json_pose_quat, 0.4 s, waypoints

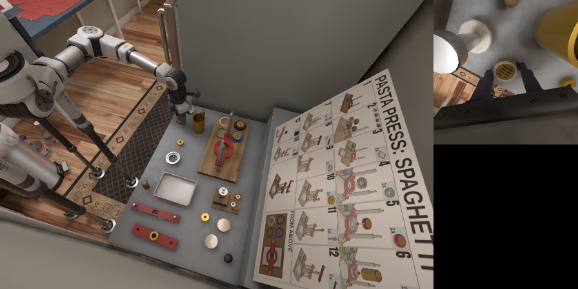R 544 309 19, -1 0 -100, 74 -67 0, 51. Camera 834 -251 753, -10 54 -84, 96 27 6
{"arm": {"position": [0.544, 0.309, 0.019], "rotation": [0.001, 0.915, 0.403, -0.004], "gripper": 0.051}}

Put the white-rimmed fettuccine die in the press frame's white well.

{"arm": {"position": [0.543, 0.310, 0.032], "rotation": [0.001, 0.915, 0.403, -0.003], "gripper": 0.030}}
